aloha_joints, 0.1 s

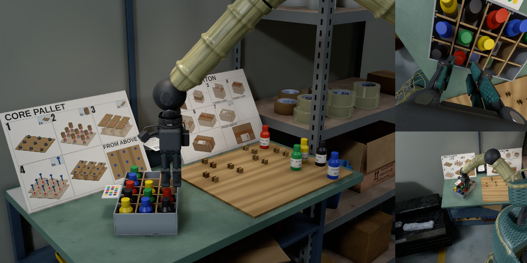R joints 126 -9 9 83 -3 -42 -6, 848 -43 127, 0 0 -100, 36 -93 0, 36. Torso joints 731. Base. Camera 368 1043 670, 33 -88 -33, -94 -35 0
[2.192, -0.161, 0.159, 1.442, -0.057, -0.741, -0.105, 0.32, 0.731, 0.000, 0.000, 0.000]

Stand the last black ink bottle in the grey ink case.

[2.251, -0.115, 0.149, 1.545, -0.069, -0.705, -0.134, 0.32, 0.731, 0.000, 0.000, 0.000]
